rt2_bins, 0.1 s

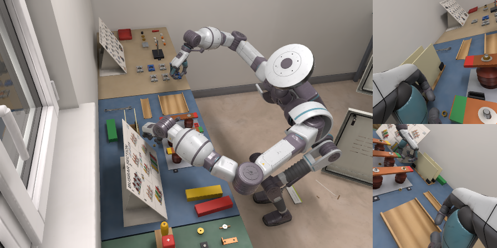R 661 -417 161, 0 0 -100, 91 42 0, 7, tips 24 39 133, 26 78 136, 8 54 93. L 884 5 54, -5 -14 -99, -66 74 -8, 7, tips 24 -39 133, 26 -78 136, 8 -54 93. Base. Camera 988 1241 1262, -17 -73 -66, -98 21 2

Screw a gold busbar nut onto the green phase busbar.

0 128 128 128 128 128 128 241 128 128 128 128 128 128 128 128 128 128 127 125 128 128 128 240 128 128 128 128 128 128 128 128 128 128 128 128
